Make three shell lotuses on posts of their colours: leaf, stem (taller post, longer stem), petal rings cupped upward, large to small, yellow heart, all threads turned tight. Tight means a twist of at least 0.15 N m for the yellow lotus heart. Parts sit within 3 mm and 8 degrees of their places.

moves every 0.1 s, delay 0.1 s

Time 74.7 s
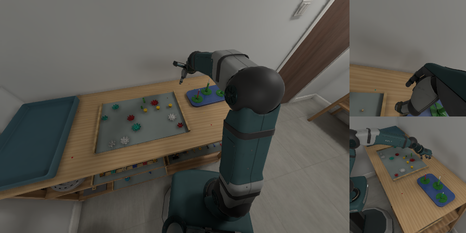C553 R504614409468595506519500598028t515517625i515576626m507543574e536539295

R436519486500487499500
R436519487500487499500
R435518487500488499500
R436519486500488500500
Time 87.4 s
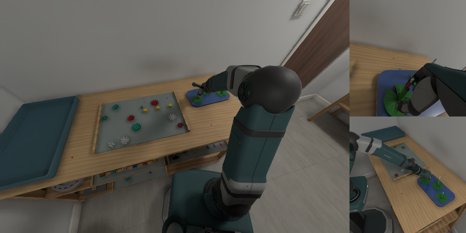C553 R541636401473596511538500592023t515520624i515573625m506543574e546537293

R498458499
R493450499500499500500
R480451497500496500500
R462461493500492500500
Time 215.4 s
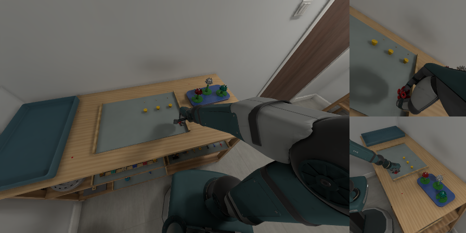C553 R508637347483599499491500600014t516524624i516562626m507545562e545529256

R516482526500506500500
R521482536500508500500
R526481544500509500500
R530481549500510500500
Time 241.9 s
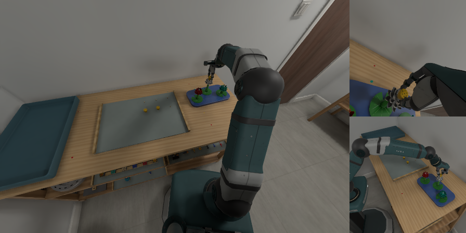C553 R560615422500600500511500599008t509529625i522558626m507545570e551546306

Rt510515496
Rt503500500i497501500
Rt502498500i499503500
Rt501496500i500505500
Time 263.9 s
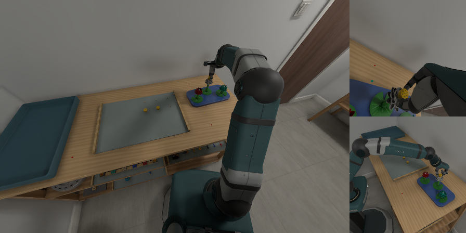C553 R560616422500600500511500599016t514524625i516564626m507545570e551546307

Rt486506500i513494500
Rt490508499i510493499
Rt498509499i503492499
Rt506511499i495489497
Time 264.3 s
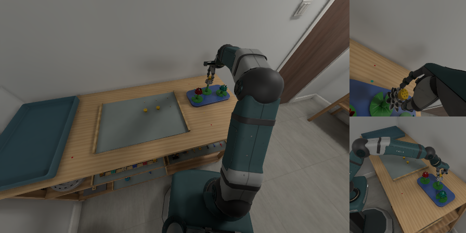C553 R560616422500600500511500599007t500529625i530558626m507545570e551546307

Rt510513499i492486496
Rt512508499i493489496
hold
Rt512507499
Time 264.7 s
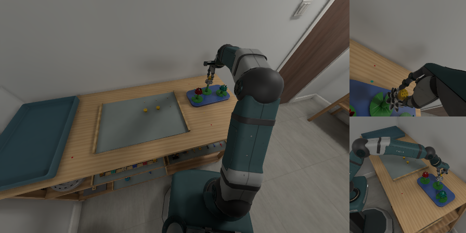C553 R560615422500600500511500599002t504533624i527556626m507545570e551546307

Rt512509498i495489495
Rt512510497i494489495
Rt513511497i494488495
Rt513512496i495488494
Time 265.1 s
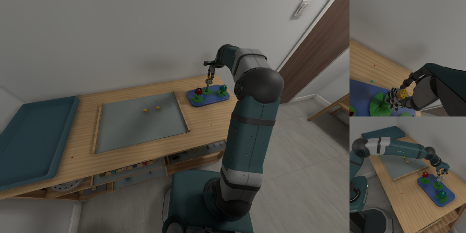C553 R560615422500600500511500599006t506530624i523558626m507545570e551546307

Ri496487495
Rt511514496
Rt505499500i497501500
Rt503497500i499504500
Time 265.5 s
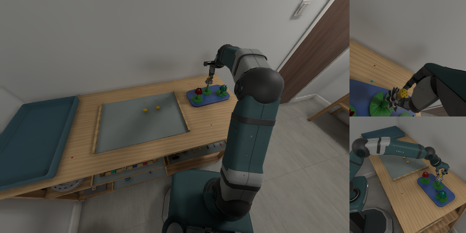C553 R560616422500600500511500599010t513527625i517560626m507545570e551546307

Rt501496500i499505500
Rt498497500i503503500
Rt491500500i508500500
Rt487504500i513496500
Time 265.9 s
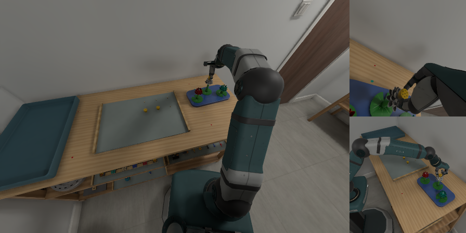C553 R560616422500600500511500599016t513523625i517564626m507545570e551546307

Rt487507500i512494500
Rt494508499i506493499
Rt503511499i498490498
Rt510513498i493486496
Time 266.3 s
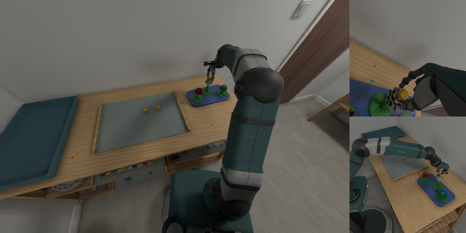C553 R560616422500600500511500599006t500531624i530557626m507545570e551546307

Rt510513498i492486495
Rt511507499i494489496
Rt512507499i494490496
hold
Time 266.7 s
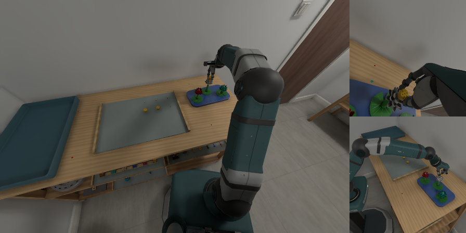C553 R560616422500600500511500599001t503534624i527555626m507545570e551546307

Rt513509498i494489495
Rt513510497i494489495
Rt513511496i494488494
Ri495487495
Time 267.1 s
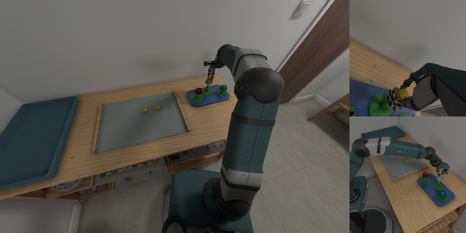C553 R560616422500600500511500599006t507530624i523558626m507545570e551546307

Rt511514496
Ri499486495
Rt503498500i498503500
Rt502495500i499505500
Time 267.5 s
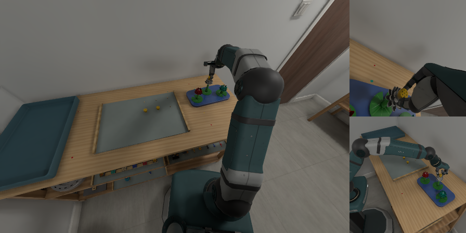C553 R560616422500600500511500599010t513528625i516560626m507545570e551546307

Rt500496500i501505500
R500500500t495498500i507502500
Rt489502500i512498500
Rt486506500i513494500
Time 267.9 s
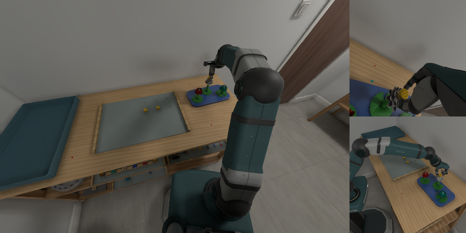C553 R560616422500600500511500599016t511523625i520564626m507545570e551546307

Rt491508500i509493500
Rt499510500i501491499
Rt507512499i494487497
Rt511513498i492485495
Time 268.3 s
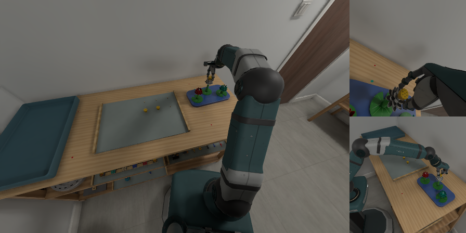C553 R560616422500600500511500599003t501532625i530556626m507545570e551546307

Rt512508499i493489496
hold
Rt512508498
Ri494489495
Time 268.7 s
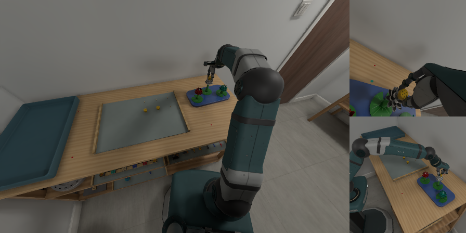C553 R560616422500600500512500599003t504532625i527556626m507545570e551546307

Rt513510497
Ri494488494
Rt513513496i495488494
Ri495487495
